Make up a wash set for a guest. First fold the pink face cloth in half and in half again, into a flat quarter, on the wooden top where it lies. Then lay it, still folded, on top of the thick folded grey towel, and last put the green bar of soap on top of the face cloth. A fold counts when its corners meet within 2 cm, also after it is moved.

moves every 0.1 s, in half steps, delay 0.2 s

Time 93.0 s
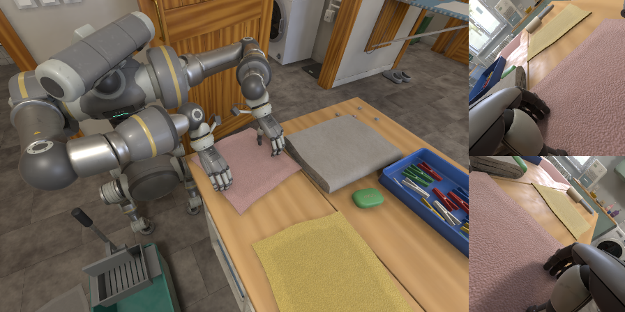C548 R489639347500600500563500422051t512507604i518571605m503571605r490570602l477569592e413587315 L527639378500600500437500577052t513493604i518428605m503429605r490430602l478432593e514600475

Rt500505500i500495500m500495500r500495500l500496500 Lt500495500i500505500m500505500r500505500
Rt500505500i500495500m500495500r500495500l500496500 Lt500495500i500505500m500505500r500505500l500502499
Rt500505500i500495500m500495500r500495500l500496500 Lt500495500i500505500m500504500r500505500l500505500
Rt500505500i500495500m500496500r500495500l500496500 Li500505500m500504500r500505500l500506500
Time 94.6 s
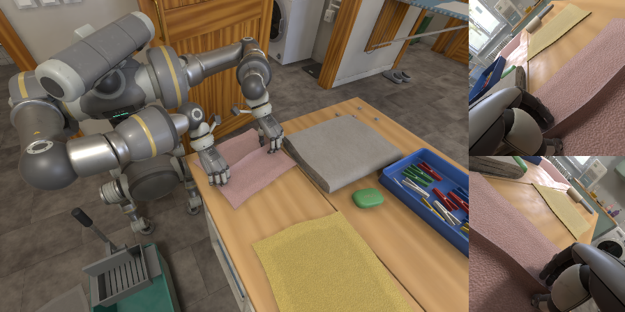C548 R489639347500600500563500422018t512522605i517552605m503552605r490544603l477544592e413587315 L527639378500600500437500577020t512479605i517446605m503447605r490455602l477449592e514600475

Rt500508499i500494500m500495500 L503506500t500493500i500505500m500504500l500504500
Rt501509499i500493500m500495500 Li500506500m500505500l500504500
Rt500504499i500492499m500495500 L500506500i500507499m500505500l500504500
Ri500490498m500494500 Lt500497499i500508499m500505500l500505500
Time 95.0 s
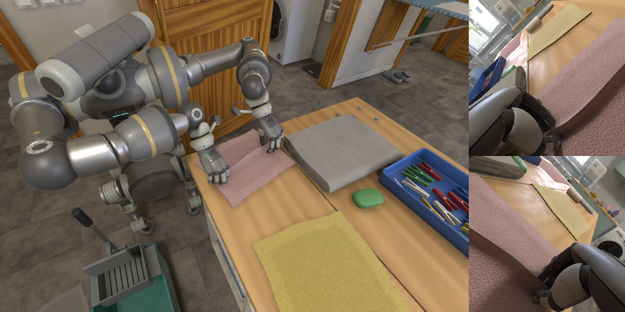C548 R490639347500600500563500422010t512525605i518549606m503546606r489539603l476540592e413587315 L527639377500600500437500577013t512475605i517449606m503451605r489460603l477454592e514600475

Ri500491497m500494499 Li500504499m500505500l500504500
Rt501511497m500497498 Li500502499m500506500l500503500
R499506502t503524492i498490496m501495497 Lm500506499
Rt504535484i498484492m501492495 Lt501490498i500505499m500502499
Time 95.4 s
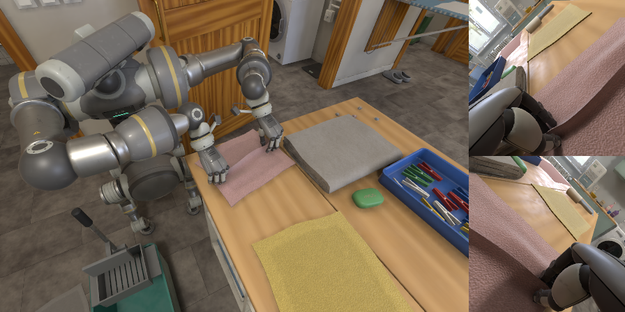C548 R490639347500600500563500422005t512525605i518542605m503543606r490539603l476539592e413587315 L527639377500600500437500577009t512476605i518453606m503456606r489461603l477459592e514600475

Rt505537481i498481490m501491494 L502506501t503477493i499512496m501505497
R500506497 Lt504467485i499517492m501508495
L502506501t505465482i498518491m501510494
Rm498490495 Li499518491
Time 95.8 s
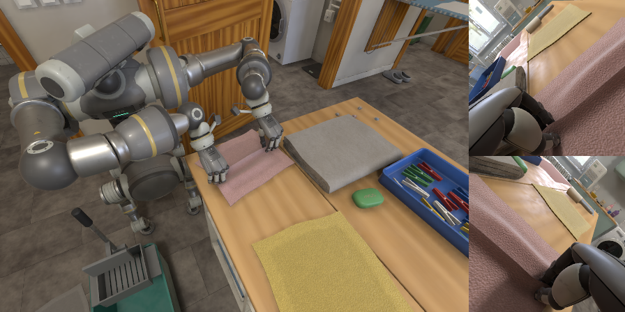C548 R489639347500600500563500422001t512529605i517542605m505543605r490539603l476539592e413587315 L527639377500600500437500577003t512472605i517456605m504457606r489461603l477460592e514600475

Lt505466482
hold
Rt505535482i498480490
hold
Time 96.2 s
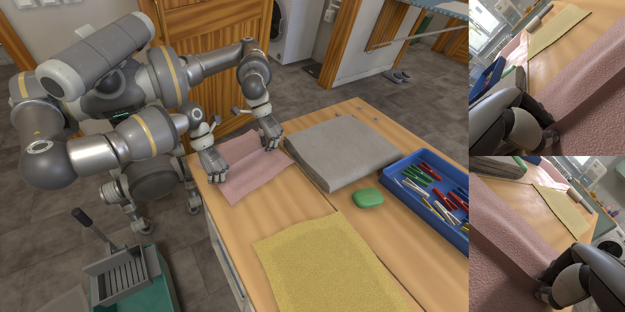C548 R489639347500600500563500422000t512529605i518542605m502541605r490539603l476539592e413587315 L527639378500600500437500577001t513471605i518457605m507457605r489461603l477460592e514600475

R501502498 L501502498
R501482498t505536481m503491495 L501480498
R500456497 L501456498
R498434499i498479489 L500434500500502500500
R499426502 L500424500
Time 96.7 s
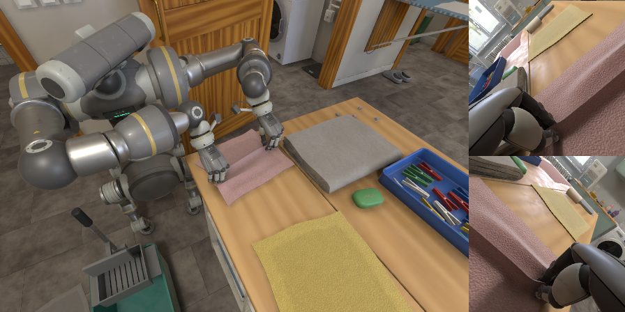C548 R490634347500600500563500422000t512530605i518543606m502541605r490539603l476539592e412584315 L527634377500600500437500577001t513470604i518457605m507457606r489461603l477460592e514601475

R498426503500506500500 L502426494500506500500
R492430507500512500500 L503432490500514500500
R486438514499520502500e500440526 L504438485500522500500
R482446519502526501500e501434531 L506446479500526500500
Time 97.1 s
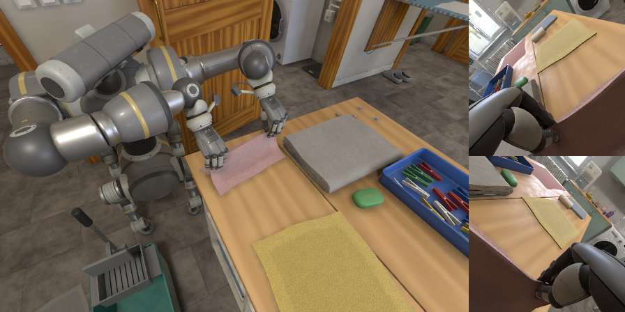C548 R489618347500600500559500419000t512530605i518543606m502541605r490539603l476539592e411576317 L528618376500600500441500581001t513470604i518457605m507457606r489461603l477460592e517601470

R481452524500530500500e504444534 L506450477500530500500
R481458521500530500500e509466527 L506456477502530501500
R487472513500518500500e507488513 L504474485500518500500
hold
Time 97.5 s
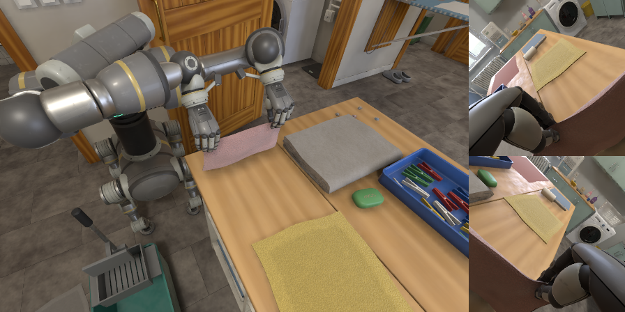C548 R485607352500600500541500409000t512530605i518543606m502541605r490539603l476539592e412564324 L529607372500600500460500592000t514470604i518457605m507457606r490461603l477460592e522599463

L500500500m497511494
L500500503500500500500
hold
R501502498 L501502498i498518491
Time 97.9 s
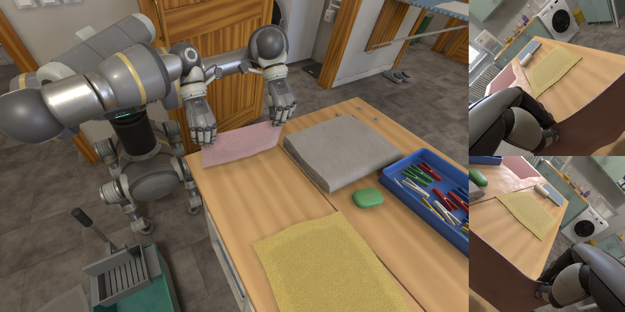C548 R484606353500600500539500408000t512530605i518543606m502541605r490539603l476539592e413564324 L529606371500600500462500593001t513470604i518457605m506457606r490462603l477460592e522599462

hold
hold
Li498519491
hold
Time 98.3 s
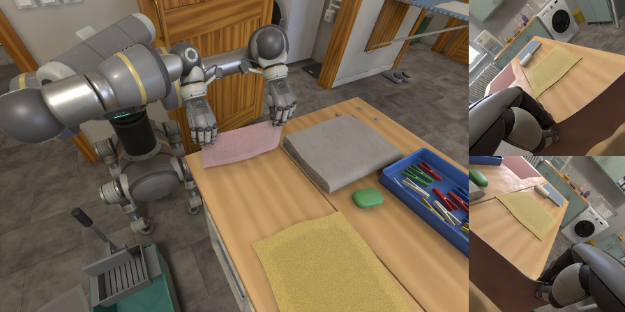C548 R484606353500600500539500408000t512530605i518543606m502541605r490539603l476539592e413564324 L529606371500600500462500593001t513470604i517457605m505457606r490462603l477460592e522599462

Lt504466482
hold
hold
hold
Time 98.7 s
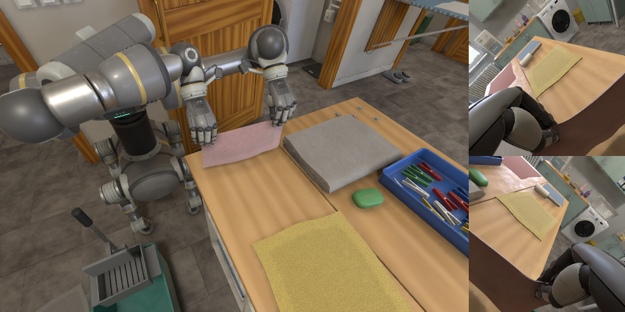C548 R484606353500600500539500408000t512530605i518543606m502541605r490539603l476539592e413564324 L529606371500600500462500593000t513470605i518457606m505457606r490462603l477460592e522599462

Lm499512494
hold
hold
Li497519490
